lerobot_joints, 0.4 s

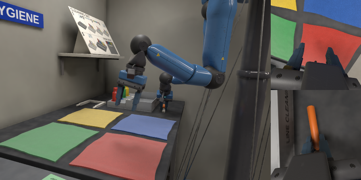R joints -41 -11 100 -24 -104 119, 308 -134 18, 7 -47 -88, -99 -15 1, 19. L joints 32 -7 122 7 -105 -120, 378 375 143, 21 0 -98, -98 -1 -21, 56. Torso joints 757. Base. Camera 149 1000 312, 29 -94 -17, -95 -31 4
{"right_j1.pos": -41.1, "right_j2.pos": -11.2, "right_j3.pos": 100.1, "right_j4.pos": -24.0, "right_j5.pos": -103.9, "right_j6.pos": 119.5, "right_grip.pos": 20, "left_j1.pos": 32.5, "left_j2.pos": -6.6, "left_j3.pos": 122.5, "left_j4.pos": 6.8, "left_j5.pos": -105.4, "left_j6.pos": -119.8, "left_grip.pos": 60, "t1.pos": 756.6, "forward.pos": 0.0, "left.pos": 0.0, "turn_left.pos": 0.0}

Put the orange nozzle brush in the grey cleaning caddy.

{"right_j1.pos": -40.9, "right_j2.pos": -11.4, "right_j3.pos": 101.2, "right_j4.pos": -24.1, "right_j5.pos": -104.6, "right_j6.pos": 119.0, "right_grip.pos": 0, "left_j1.pos": 32.5, "left_j2.pos": -6.6, "left_j3.pos": 122.5, "left_j4.pos": 6.8, "left_j5.pos": -105.4, "left_j6.pos": -119.8, "left_grip.pos": 60, "t1.pos": 756.6, "forward.pos": 0.1, "left.pos": 0.0, "turn_left.pos": 0.0}
